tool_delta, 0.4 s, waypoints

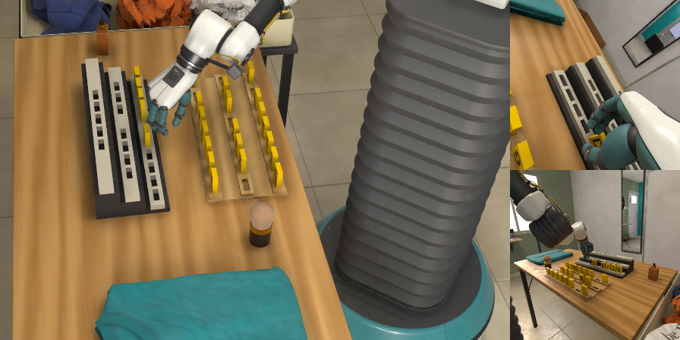R -107 1230 1342, -7 100 3, -71 -3 -71, 21, tips 15 29 124, 23 65 125, 6 65 126, -10 41 65, -21 39 57. Base. Camera 1322, 4 71 70, 100 -6 0

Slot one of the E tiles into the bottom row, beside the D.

R570465493489489408501t500500500i500500500m500500500r500499501l500500502 B500500500
